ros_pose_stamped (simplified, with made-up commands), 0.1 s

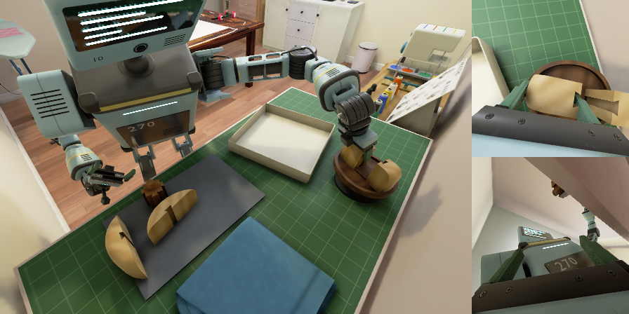R 187 -183 833, 44 57 69, 4 75 -66, 110. L 536 590 910, 3 47 -88, 100 -7 0, 79. Base. Camera 841 -10 1416, -64 30 -71, 43 90 -1
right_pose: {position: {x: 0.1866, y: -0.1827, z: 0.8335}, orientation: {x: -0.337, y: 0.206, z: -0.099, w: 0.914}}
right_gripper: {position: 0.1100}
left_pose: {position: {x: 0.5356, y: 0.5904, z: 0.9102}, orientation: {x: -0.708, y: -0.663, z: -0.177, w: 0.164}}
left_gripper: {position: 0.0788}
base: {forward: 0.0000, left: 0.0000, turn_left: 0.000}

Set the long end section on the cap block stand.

right_pose: {position: {x: 0.1865, y: -0.1828, z: 0.8335}, orientation: {x: -0.336, y: 0.206, z: -0.099, w: 0.914}}
left_gripper: {position: 0.0689}
